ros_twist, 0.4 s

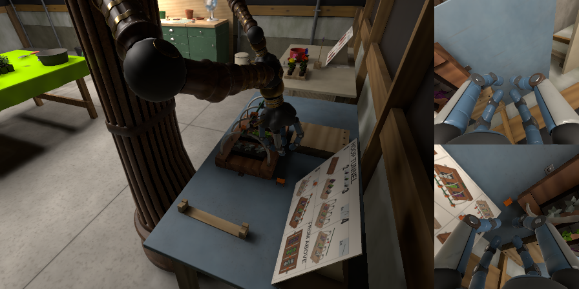R 595 -83 979, 25 8 -97, -12 99 5, 41, tips 0 -31 179, 31 0 179, 0 30 179, -31 0 179. L 432 458 999, 35 21 -91, -38 92 6, 26, tips 0 23 179, 23 0 179, 0 -23 179, -23 0 179. Base. Camera 679 -824 1510, -35 73 -58, 91 40 -4

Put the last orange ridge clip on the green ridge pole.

right_twist: {linear: {x: 0.030, y: -0.027, z: -0.194}, angular: {x: -0.17, y: 0.51, z: 0.06}}
right_gripper: {position: 0.042}
right_thumb: {thumb_x: 0.000, thumb_y: 0.000, thumb_z: 0.000}
right_index: {index_x: 0.000, index_y: 0.000, index_z: 0.000}
right_middle: {middle_x: 0.000, middle_y: 0.000, middle_z: 0.000}
right_ring: {ring_x: 0.000, ring_y: 0.000, ring_z: 0.000}
left_twist: {linear: {x: 0.000, y: 0.001, z: 0.000}, angular: {x: 0.00, y: 0.00, z: 0.00}}
left_gripper: {position: 0.026}
left_thumb: {thumb_x: 0.000, thumb_y: 0.000, thumb_z: 0.000}
left_index: {index_x: 0.000, index_y: 0.000, index_z: 0.000}
left_middle: {middle_x: 0.000, middle_y: 0.000, middle_z: 0.000}
left_ring: {ring_x: 0.000, ring_y: 0.000, ring_z: 0.000}
cmd_vel: {linear: {x: 0.000, y: 0.000}, angular: {z: 0.000}}
